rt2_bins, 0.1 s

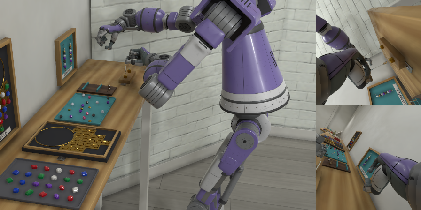R 619 -117 113, 17 53 -83, 26 78 56, 10, tips 17 29 106, 17 65 107, 6 43 75, -10 41 66. L 484 -60 104, 97 20 -12, -21 98 -7, 0, tips 18 -39 106, 20 -50 107, 7 -45 64, -11 -42 57. Base. Camera -265 1495 729, 32 -84 -44, -93 -37 4

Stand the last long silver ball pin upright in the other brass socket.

0 128 128 128 128 128 128 227 128 128 128 128 128 128 128 128 128 128 128 128 128 128 127 128 127 128 255 128 128 128 128 128 128 128 128 128 128 128 128 128 128 128
